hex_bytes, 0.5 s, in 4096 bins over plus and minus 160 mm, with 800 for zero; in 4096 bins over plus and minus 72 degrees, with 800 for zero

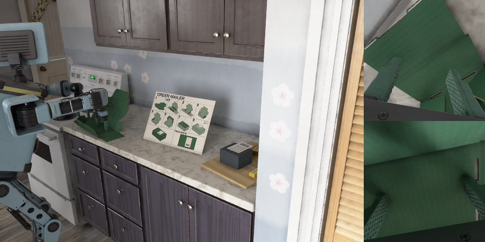R -555 750 1962, 0 100 0, 67 0 -74, 99. L -722 725 2124, 16 97 -19, 97 -20 -16, 62. Base. Camera 765, -1 35 94, 100 3 0

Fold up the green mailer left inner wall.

80080080080080080015C99066980480F82ABD06F8800800800
